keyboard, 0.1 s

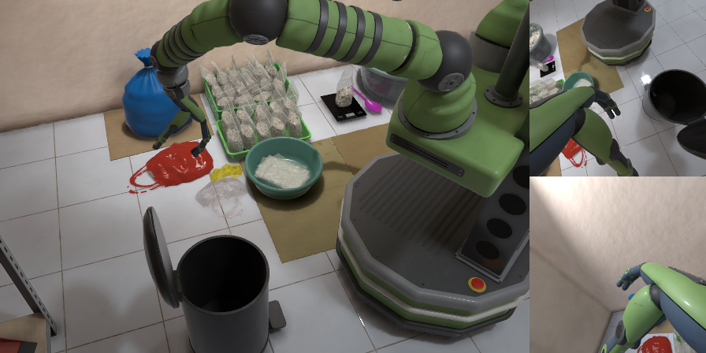R 152 693 1461, -92 18 -36, -38 -6 92, 118, tips 15 -28 141, 23 110 144, 6 110 144. L -230 879 956, -42 85 -32, -80 -51 -32, 94, tips 15 14 146, 23 -95 144, 6 -95 144. Camera 1463, 0 72 70, 100 0 0

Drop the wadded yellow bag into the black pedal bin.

L> d3 f9 w23 i2 q2
